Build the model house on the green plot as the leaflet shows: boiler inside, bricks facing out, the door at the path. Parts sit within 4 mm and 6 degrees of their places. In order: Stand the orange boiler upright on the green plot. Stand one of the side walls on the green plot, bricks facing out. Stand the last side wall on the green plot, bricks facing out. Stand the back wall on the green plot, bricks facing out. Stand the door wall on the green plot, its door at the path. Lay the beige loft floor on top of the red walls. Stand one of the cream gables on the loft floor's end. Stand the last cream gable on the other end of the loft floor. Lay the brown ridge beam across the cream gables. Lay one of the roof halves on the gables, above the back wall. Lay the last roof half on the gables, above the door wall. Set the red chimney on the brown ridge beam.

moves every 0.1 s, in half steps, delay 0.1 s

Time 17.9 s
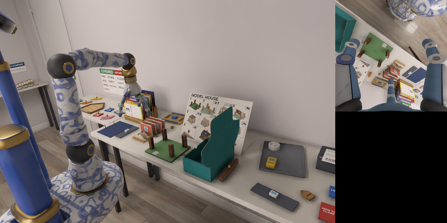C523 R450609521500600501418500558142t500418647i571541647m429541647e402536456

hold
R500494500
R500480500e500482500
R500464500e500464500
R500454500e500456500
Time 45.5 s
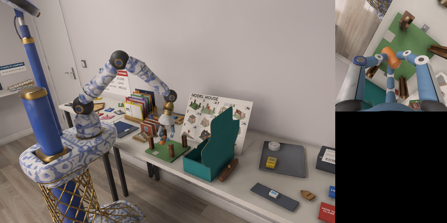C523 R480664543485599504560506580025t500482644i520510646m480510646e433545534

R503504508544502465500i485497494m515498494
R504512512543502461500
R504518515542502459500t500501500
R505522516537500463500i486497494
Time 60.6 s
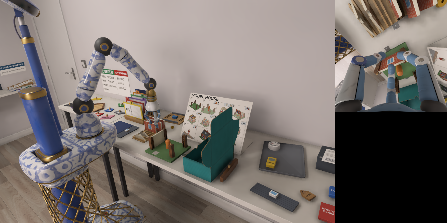C523 R463654584498600501600502496030t500477647i520512646m480512647e414532563

R475500571502438499500
R475502571502438499500
R475506571502438499500
R477508570500438497500
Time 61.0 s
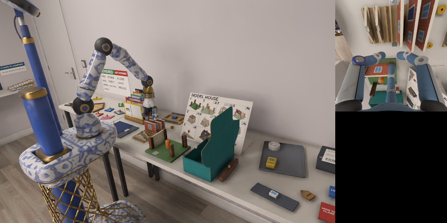C523 R459654598499600501593501536030t500477647i520512646m480512647e413533568

R479512566499442498500
R480518557500448500500
R485520541500462500500
R493522520502478499500
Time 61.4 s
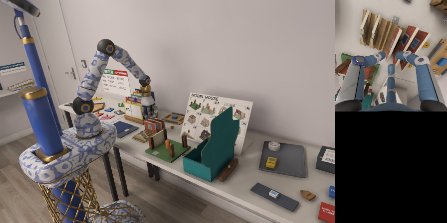C523 R454658612500600500569500572030t500477647i520512646m480512647e415536574

R496518508503490500500
hold
R500500500500500500500
hold
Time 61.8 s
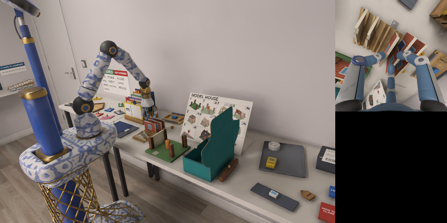C523 R454660613500600501566500576030t500477647i520512646m480512647e417537574

hold
R502518493500502500500
R503534488
R500536490500502500500
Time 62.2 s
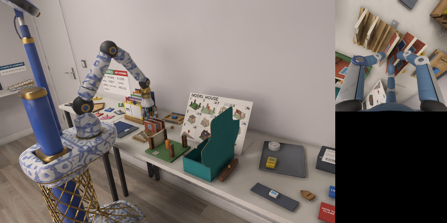C523 R454664612500600500566500575030t500477647i520512646m480512647e419539575

R499528496
R499516498
hold
hold
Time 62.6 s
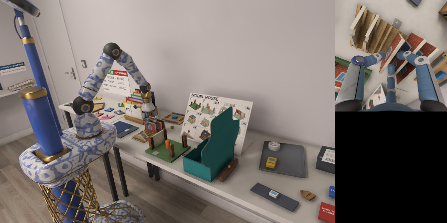C523 R454668612500600500567500575030t500477647i520512646m480512647e420541577

Rt500503500i498499500m502498500
Rt500505500i496498500m504497500
Rt500505500
Rt500505500i496497500m505498500
